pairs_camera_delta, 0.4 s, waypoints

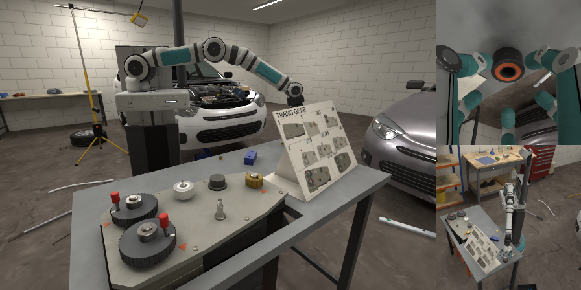R 432 -33 1048, 31 90 30, 85 -40 35, 68, tips 0 -42 146, 40 -13 147, 25 34 146, -25 34 146, -40 -13 147. Base. Camera 385, -2 -94 -33

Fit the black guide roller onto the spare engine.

position x=+0 y=+3 z=+1 rotation rx=+0.0 ry=-0.4 rz=-0.1 thumb thumb_x=+0 thumb_y=+0 thumb_z=+0 index index_x=-1 index_y=+0 index_z=+0 middle middle_x=+0 middle_y=+1 middle_z=+0 ring ring_x=+0 ring_y=-1 ring_z=+0 little little_x=+2 little_y=+0 little_z=+0 | base forward=+0 left=+0 turn_left=+0.0
